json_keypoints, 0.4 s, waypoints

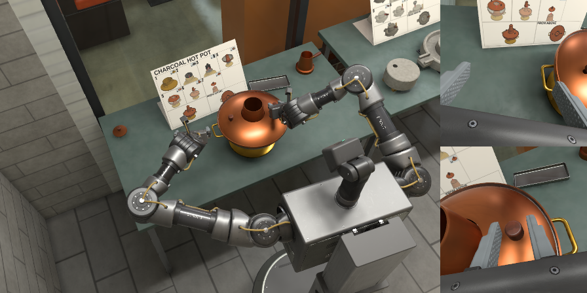R 638 -27 214, 82 0 -58, -3 -100 -4, 34. L 591 347 260, 76 -16 -63, -20 -98 0, 110. Base. Camera -397 496 1623, 54 -14 -83, -31 -95 -4
{"right": {"points": [540.6, -27.4, 282.9, 639.3, -0.2, 214.8, 637.6, -54.4, 212.4]}, "left": {"points": [500.3, 365.9, 335.4, 578.2, 283.4, 259.7, 604.6, 410.2, 259.5]}, "base": [0.0, 0.0, 0.000]}

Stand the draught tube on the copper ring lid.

{"right": {"points": [540.0, -59.0, 319.6, 637.0, -8.1, 251.5, 638.4, -102.3, 248.5]}, "left": {"points": [499.7, 365.9, 335.8, 577.6, 283.5, 260.1, 604.0, 410.3, 260.0]}, "base": [-0.2, 0.0, 0.000]}
